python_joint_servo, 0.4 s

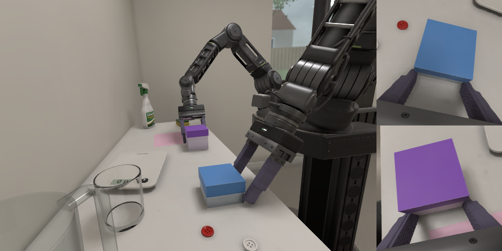R joints -21 36 -14 106 32 41 75, 500 12 24, 0 54 -84, 100 0 0, 74. L joints 44 3 16 140 4 -1 141, 452 350 17, 55 0 -84, 0 -100 0, 74. Torso joints 538. Camera 597 672 239, -11 -97 -23, -99 13 -7
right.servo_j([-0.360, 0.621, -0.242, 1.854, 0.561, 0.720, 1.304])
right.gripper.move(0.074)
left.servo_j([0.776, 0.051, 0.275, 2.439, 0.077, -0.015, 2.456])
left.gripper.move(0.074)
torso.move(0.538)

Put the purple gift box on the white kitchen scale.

right.servo_j([-0.454, 0.542, -0.291, 1.828, 0.525, 0.760, 1.487])
right.gripper.move(0.070)
left.servo_j([0.770, 0.055, 0.268, 2.438, 0.078, -0.015, 2.454])
left.gripper.move(0.070)
